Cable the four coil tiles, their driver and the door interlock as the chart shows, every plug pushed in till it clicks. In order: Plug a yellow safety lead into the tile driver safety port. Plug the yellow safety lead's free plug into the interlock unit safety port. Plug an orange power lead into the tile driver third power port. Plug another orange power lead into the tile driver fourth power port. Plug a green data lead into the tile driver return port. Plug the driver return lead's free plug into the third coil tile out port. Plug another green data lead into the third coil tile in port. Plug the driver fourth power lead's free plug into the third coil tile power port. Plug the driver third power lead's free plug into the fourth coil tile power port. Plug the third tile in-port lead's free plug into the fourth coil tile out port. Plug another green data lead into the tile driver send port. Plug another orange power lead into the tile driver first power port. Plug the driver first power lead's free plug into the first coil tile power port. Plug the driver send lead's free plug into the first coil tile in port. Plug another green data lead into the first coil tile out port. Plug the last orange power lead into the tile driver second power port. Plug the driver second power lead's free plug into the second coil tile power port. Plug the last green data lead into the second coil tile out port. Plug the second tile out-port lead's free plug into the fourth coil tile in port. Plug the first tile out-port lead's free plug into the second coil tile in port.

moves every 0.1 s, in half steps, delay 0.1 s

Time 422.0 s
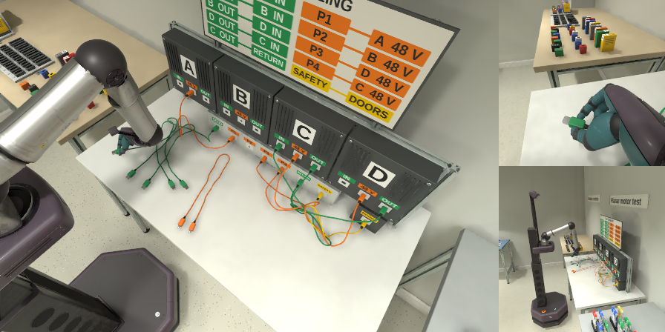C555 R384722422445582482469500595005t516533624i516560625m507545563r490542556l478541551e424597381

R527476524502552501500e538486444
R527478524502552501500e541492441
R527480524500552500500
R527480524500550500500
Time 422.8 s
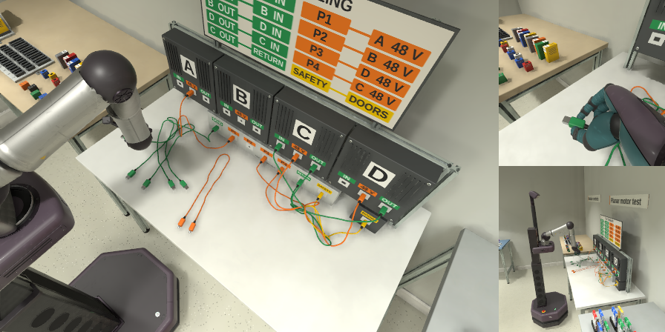C555 R392715432444581514524500597005t516533624i516560625m507545563r490542556l478541551e432594368

R524480525500552500500
R525482523500552500500
R524482525501552498500t501512497i502489497r500501499l500501500
R524482525501552498500t501514496i502487496
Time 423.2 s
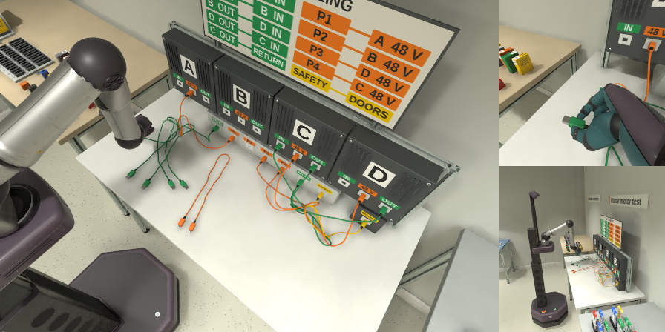C555 R396712437449581529550500587005t516533624i516560625m507545563r490542556l478541551e426589373

R524480525501552498500t501515495i503485495
R524480525500552500500t501517494i503482493
R522480525500552500500t501519493i503480492
R522480527501552498500
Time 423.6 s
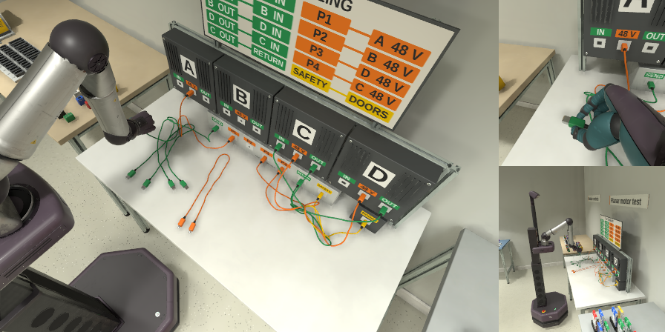C555 R400709442460581542572500570004t516534624i515560625m507545563r490543556l478542551e417585379

R522480525499552498500
R522480527501550498500t502519493
R522480527500550500500
R522480527500552500500
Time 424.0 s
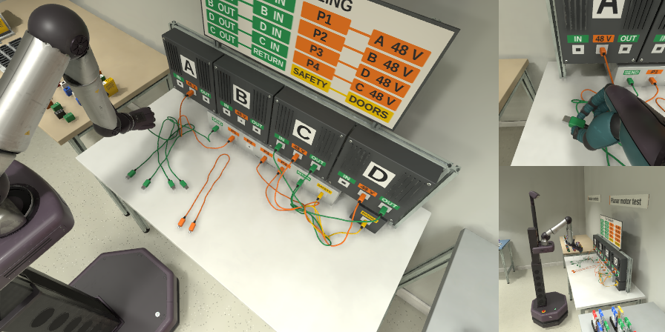C555 R404707447473582551588499547004t516534624i515560625m507545562r490543556l478542551e407582385

R522480527500552500500t501517494i503482493
R519480528500552500500t502519493i504480492
R519480528500552500500
R519478528501552498500
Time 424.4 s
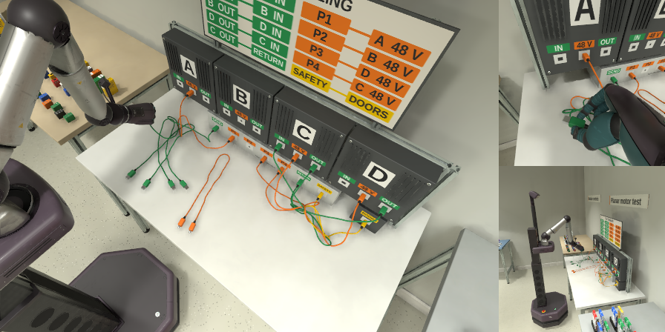C555 R408704452488582557598500521004t516534624i517560626m507545562r490543556l478542551e397580390

R521478529501552498500
R519480528500550500500
R519480528500550500500
R520482526498552499500t501513496i500485495
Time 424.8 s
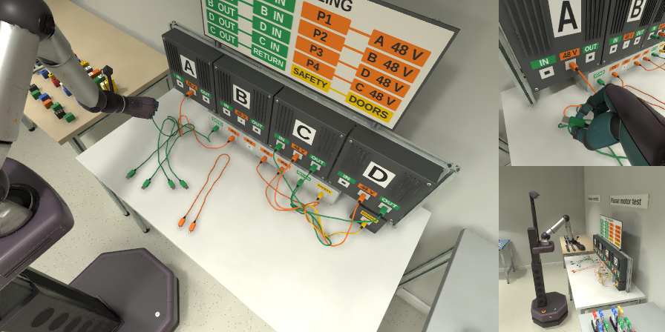C555 R412701457504581558600499494004t516534624i518560626m507545562r490543556l478542551e389580393

R519480528498552499500t501508498i499490497
R519480528500552500500
R521480531499552502500t501509497i501489496
R523482531499552502500i501490497
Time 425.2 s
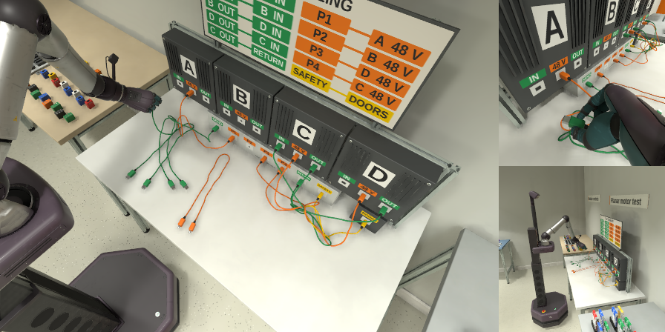C555 R416698462521582554594499466005t517533624i515560626m507545562r490543556l478542551e386583396

R527482537500550500500
R528488541500544500500
R535492547500536500500t501509498
R538496550500528500500
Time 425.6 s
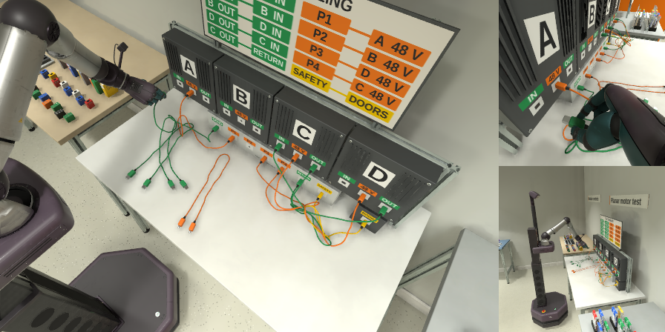C555 R420695468533582547583499444005t517533624i515560626m507545562r490543556l478542551e387589400

R541502548
R536504541500510500500
R526504528
hold
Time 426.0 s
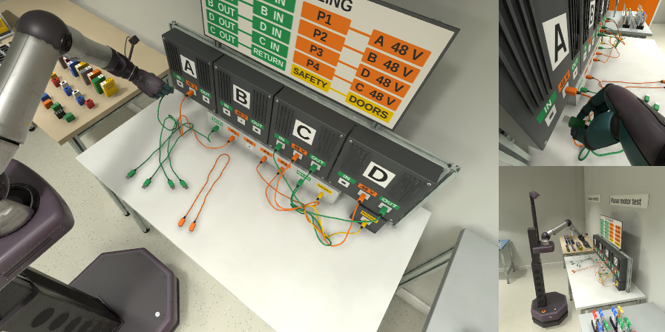C555 R426696476537582544578499437005t517533625i515560626m507545562r490543556l478542551e388597403

hold
hold
hold
R511498505495496503500
R517498513492494506500
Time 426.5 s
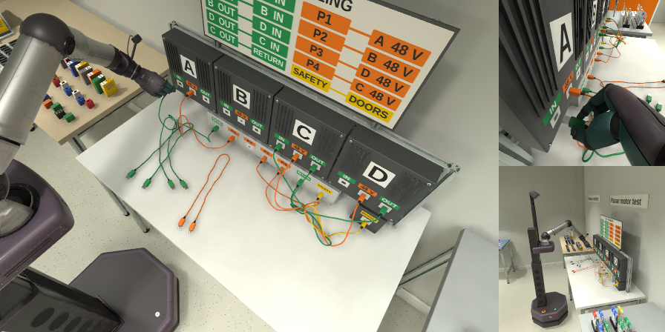C555 R427696476537582544578499437005t517533625i515560626m507545562r490543556l478542551e389598403

R519498515492494506500
R515498512495496505500
R512498509
R510496509
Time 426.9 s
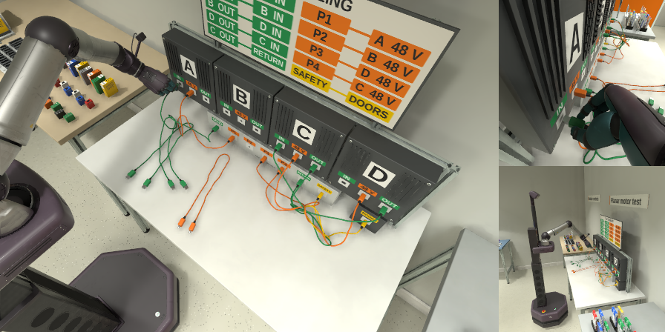C555 R429696479533585541580498439005t517533625i515560626m507545562r490543556l478542551e391600404

hold
hold
Rt501510497i502489496
Rt501512496i502487495
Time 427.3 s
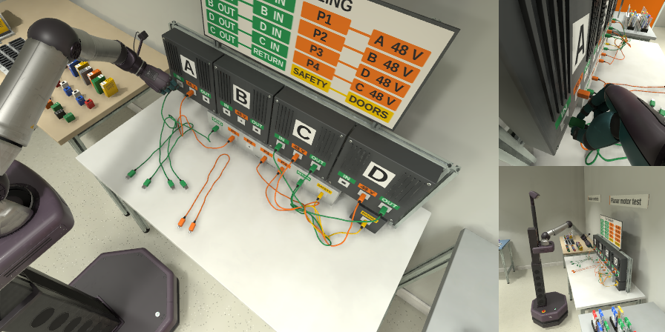C555 R430696480533585541580498440005t516533624i515560626m507545562r490543556l478542551e391601404

Rt502514496i503485495
Rt502516495i503484494
Rt503521493i504479492
R504498501t504529488i505471486
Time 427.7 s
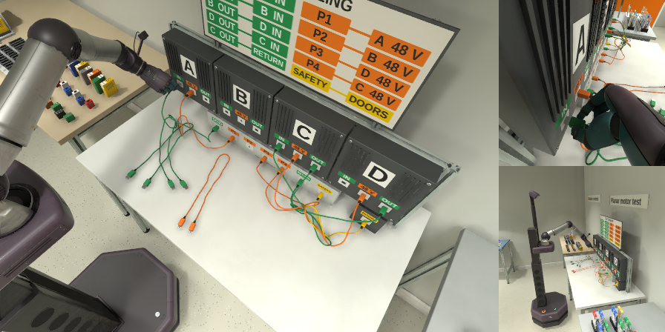C555 R430696480533585541580498440004t516534624i516560626m507545562r490543556l478542551e391601404

R503498503t504529487i505470485
R504498507t504529487i504469485
R506498510
R507498512
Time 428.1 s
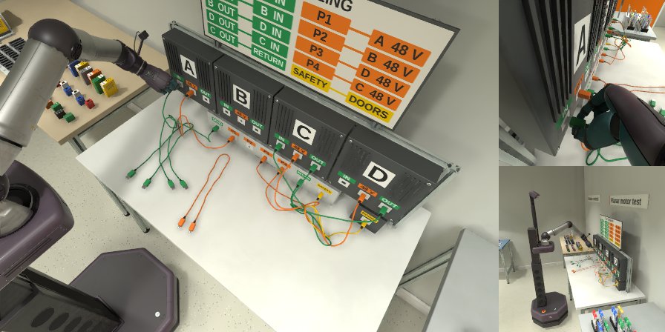C555 R431696481533585541580498440003t516535624i516560625m507545562r490543556l478542551e391602404

R506498514
R507498519
R509498521
R509498519
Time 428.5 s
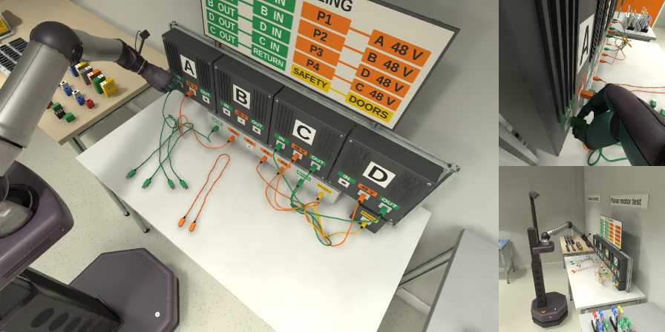C555 R431696482533585541579498439003t515535624i515561626m507545562r490543556l478542551e391604405

R508500517
R506498514
Rt504528487
hold
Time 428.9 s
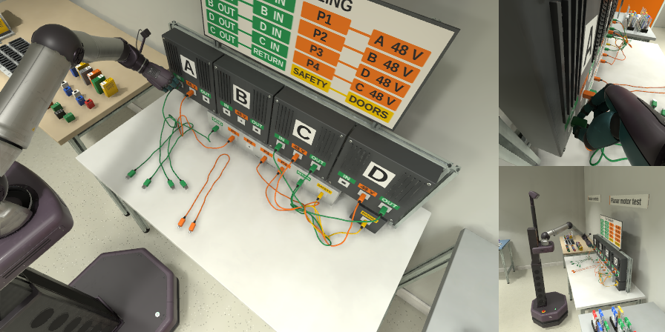C555 R432696483533585540579498439002t514536623i515561626m507545562r490543556l478542551e391605405

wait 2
R503498503t504521492i505475490
R501498496t501507498i501491498
Rt500499500i500501500
R499498496t500497500i500503500
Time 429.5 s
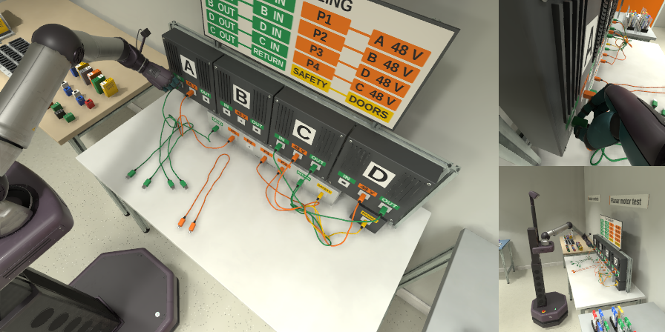C555 R432696483533585541579498439003t513536624i515563626m507545562r490543556l478542551e391604405

R494488490t500495500i500504499
R487476480t502490500i500506499m500499505r500498504l500498504
R469460461t502492501m500499504r500499503l500499503
R453452444i500502500m500499508r500498507l501498506
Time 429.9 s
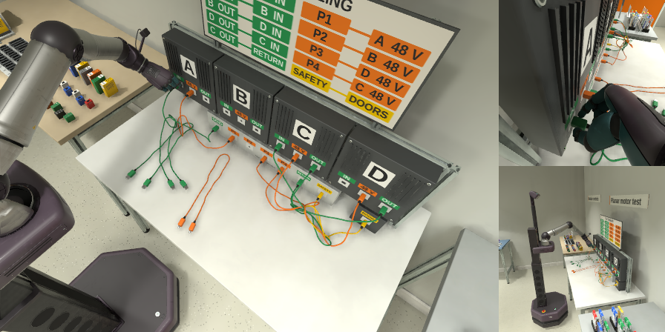C555 R430694482533585541580498440013t514529624i515568625m507544565r490542558l478541553e391599403

R442456432500504500500m499499507r500499504l501500503
R441466426500508500500m499500506l500500503e476434475
R452482425500516500500i500499500m500500503r500500502l500500502
R468498427500526500500m500500502r500500502
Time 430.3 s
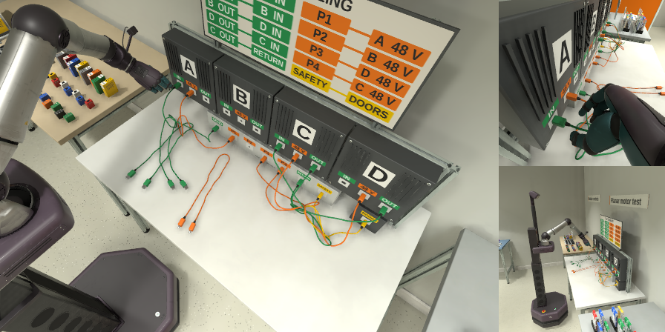C555 R422688472534585541578499438016t515525624i515570626m506543573r490540562l478540557e388588399

R487512428500536500500r500500502
R500522432500544500500r500500502l500500501
R510528434500546500500r500500502
R513530437501548498500
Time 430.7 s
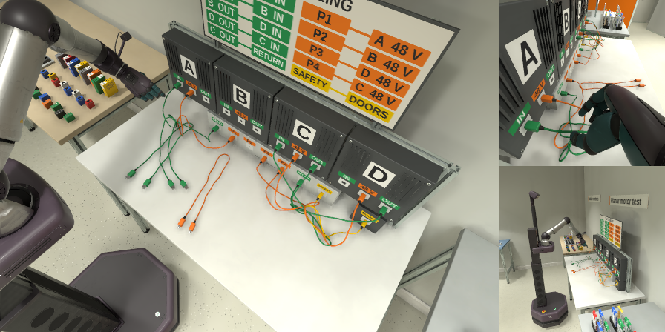C555 R420690461541584534565499424016t515525624i515569626m506543574r490540565l478540559e387588399

R514532440501548498500l501499501
R514532440502548499500
R514532440500548500500
R516532440500548500500
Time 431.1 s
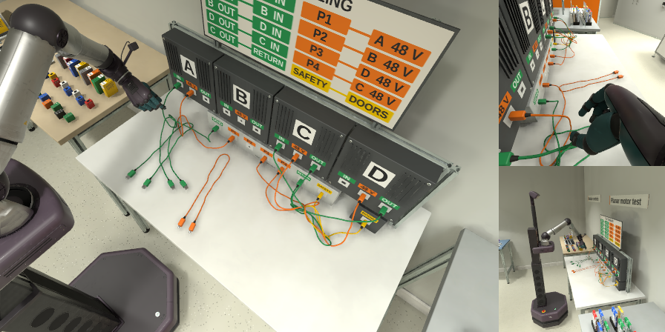C555 R422695451549584523543499410016t515525624i515569626m506543574r490540566l479539560e390593401

R516532442500546500500
R516532442501546498500
R516530440501546498500
R516532440501548498500
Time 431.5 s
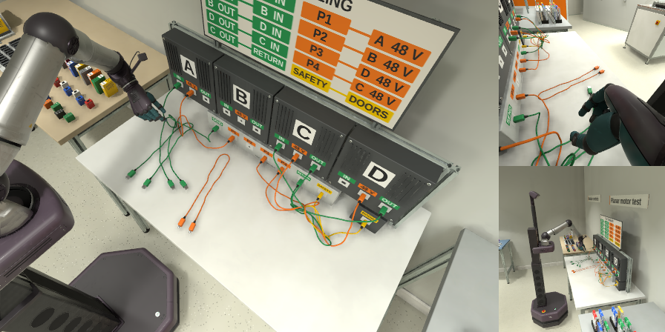C555 R425700442554584510519499402016t515525624i515569626m506543574r490540566l479539560e394598402

R516532440501548498500
R518532441502548501500
R516532440500546500500
R518532441500546500500
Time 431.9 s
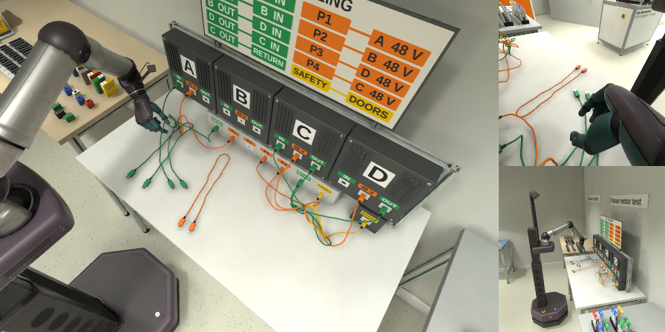C555 R428705432555583495493499400016t515525624i515569626m506543574r490540566l479539560e399602401

R518532443501546498500
R518532441501548498500
R518530441501548498500
R518530441501548498500
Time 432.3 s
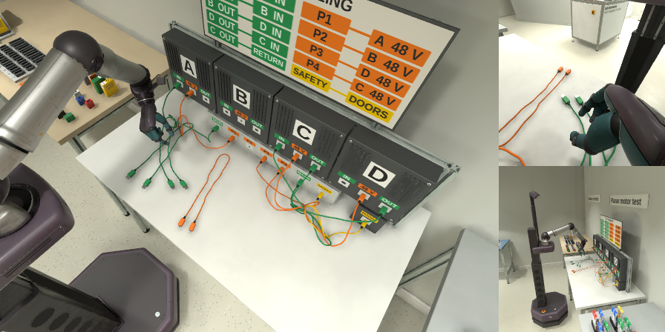C555 R431711423553583482468500405016t515525624i515569626m506543574r490540566l479539560e405607399

R518532441500548500500e540526482
R518532441500548500500e543528481
R521534437500548500500e560536469
R522536435501550498500e570536457
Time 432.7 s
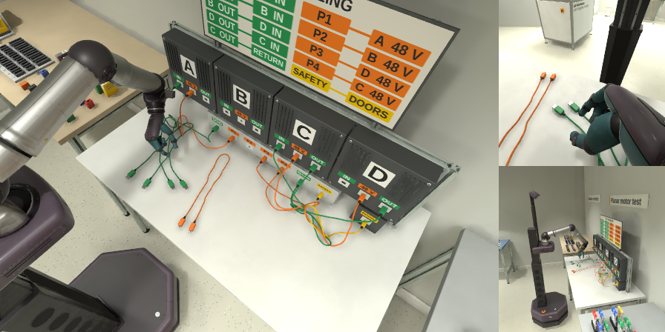C555 R433716413547582468444500417016t515525624i515569626m506543574r490540566l479539560e413611396

R524540434501548498500e579544447
R524544436501542498500e572546447
R522542448500530500500e552542462
R519536462500518500500
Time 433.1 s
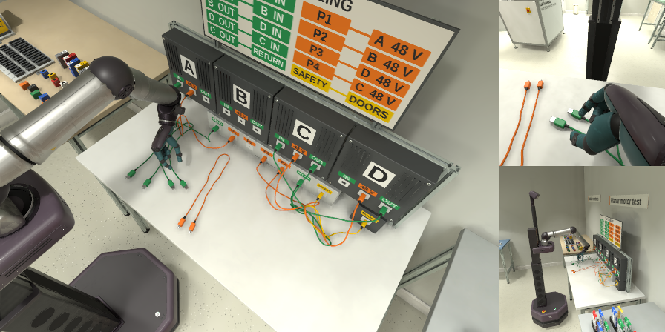C555 R437722403538582457425500433016t515525624i515569626m506543574r490540566l479539560e424617388

R510524478
R505514489
hold
hold
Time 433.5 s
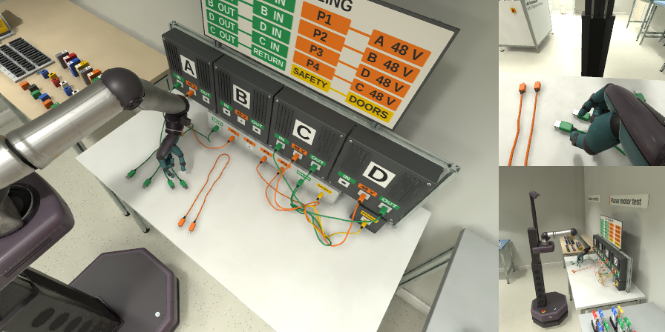C555 R439726400536582455422500438016t515525624i515569626m506543574r490540566l479539560e426620387

hold
hold
R506518485500498500500
R511536474
R518550465499496502500
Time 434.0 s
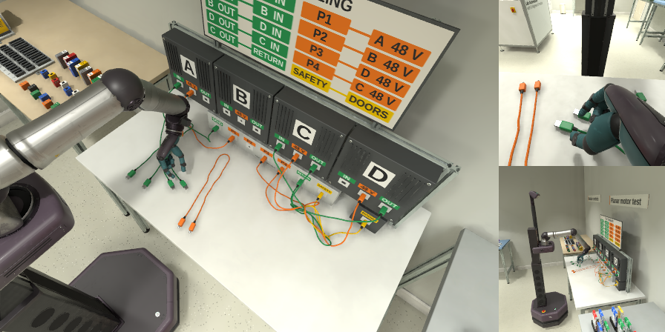C555 R439728399536582455422500437016t515525624i515569626m506543574r490540566l479539560e426621387

R519550468
R515536477
R508520486
hold
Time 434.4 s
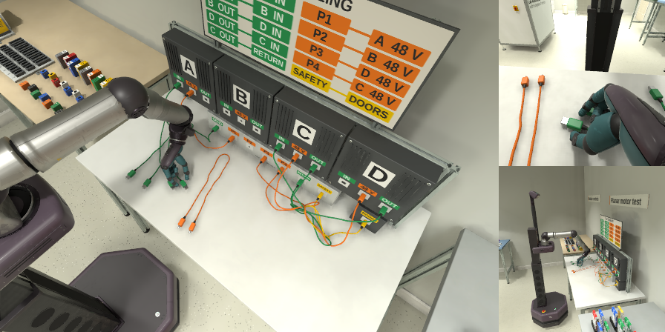C555 R442735394536582455423499436016t515525624i515569626m506543574r490540566l479539560e428626386

hold
hold
Rt500505500i500494500
hold
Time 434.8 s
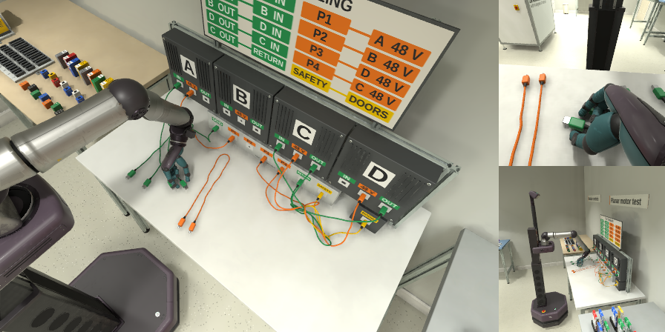C555 R442736394536582456423500436015t516526624i515568626m506543574r490540566l479539560e428626386

Ri500494500
Rt499505500i500493500
Rt499504500
Rt499505500i501493500
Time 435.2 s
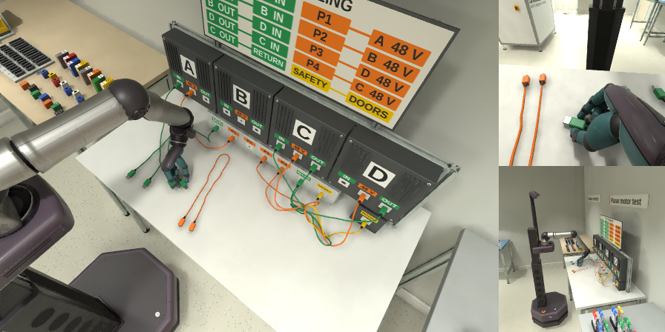C555 R442735394536582456423499436006t516531625i515561626m506543574r490540566l479539560e428626386

Rt499502499i501496499
Rt500509497i502489496m500500499r500500499l500500499
Rt501516494i503482493m500500497r500500497l500500497
Rt501521492i503479491l501500497
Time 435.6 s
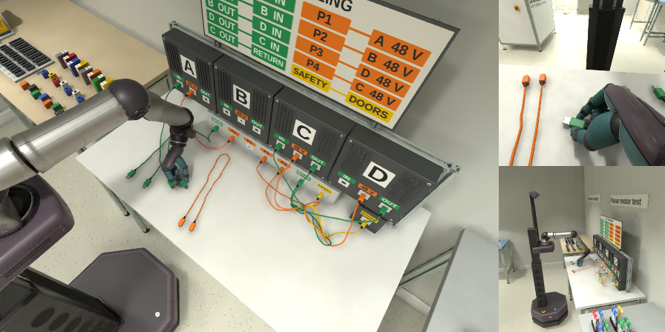C555 R442736394536582456423499436004t516532624i516559626m506543573r490540565l479539559e428626386

Ri503480492m500500497r500500497
Rt501520493m500500497r500500497l501501497
Rm500500497
Rm500500497r500500497
Rm500500497r500500497l500500498
hold
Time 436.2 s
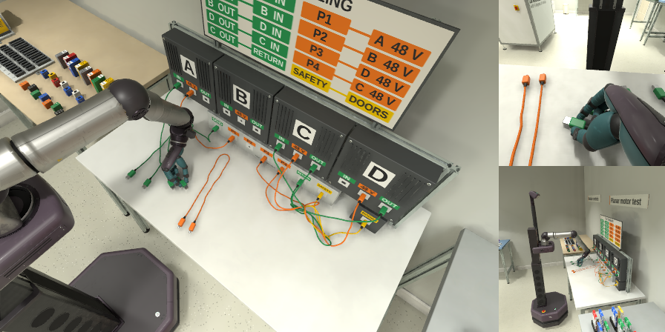C555 R442736394536582456423499436004t516532624i516559625m506544568r491540560l479540554e428626386

Rm500500497r500501497l500500498
R498488499t501524491i504477490m500500497l500501498
R498466499t502525490i505476489
R499442504500496500500t501522492i503478491m500501498r499501499
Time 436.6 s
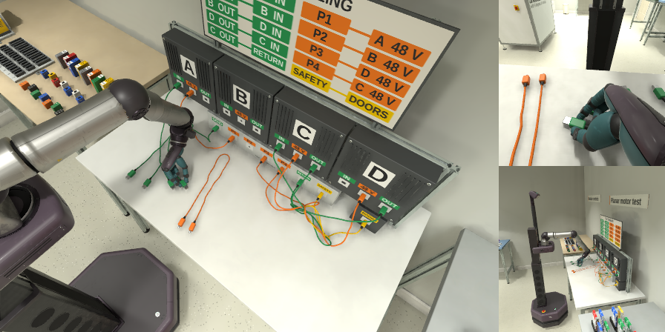C555 R442735394536582456423499436004t516533624i517559626m506544565r491541557l479540552e428625385

R501426511500488500500t502514496i501485495m500501498l500501499
R501424519500478500500t502511497i500488496r499501499
R502434532500466500500t505511497i495488495r500501499
R502446540500458500500i499488496r500502499
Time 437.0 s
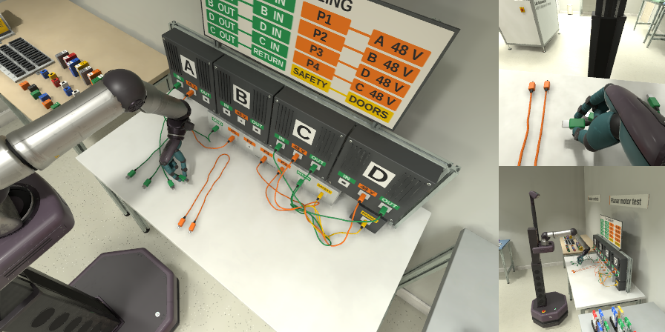C555 R443724396539582459428499431005t514532624i517559626m506545562r490542556l478542551e426615386

R500458544500452500500
R502466546500450500500
R502468546500448500500
R504470547498448499500
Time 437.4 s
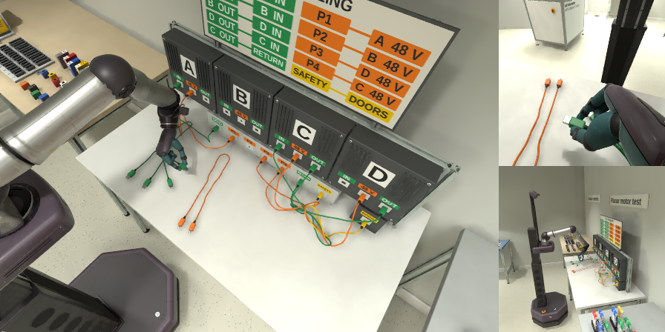C555 R443718404548582470448499415005t517532624i516559626m506545562r490543556l478542551e421610389

R504470547498448499500
R504470545498450499500
R504470545500450500500
R504468545500450500500
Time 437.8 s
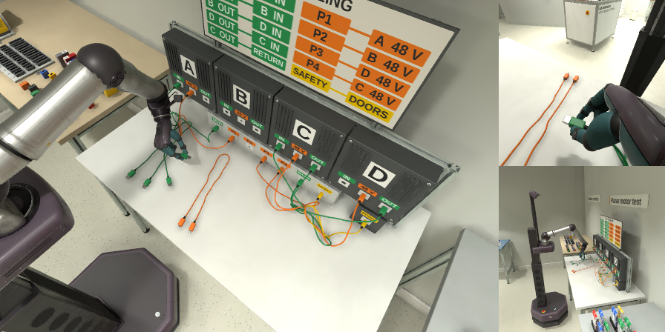C555 R444713412555582484474498404005t517532624i516559626m506545562r490543556l478542551e415605392

R504470545500448500500
R504470545498448499500t500512497
R504470545498448499500
R504470545498448499500
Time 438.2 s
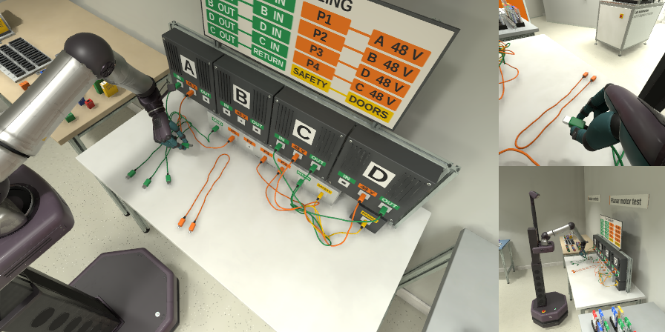C555 R445709420557582499502498400005t517532624i516559626m506545562r490543556l478542551e411600393

R506470545500450500500
R507470543500450500500
R507470543500450500500
R506468545500448500500
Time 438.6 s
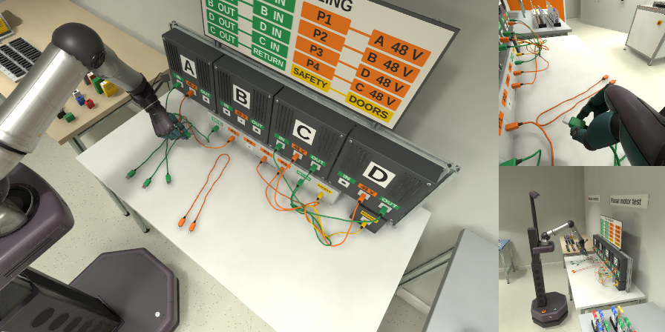C555 R446704428555582514529497404005t517532625i516559626m506545562r490543556l478542551e408594393

R506470545498448499500
R506468545498448499500e482464489
R508470546500448500500e485464488
R510470546500450500500
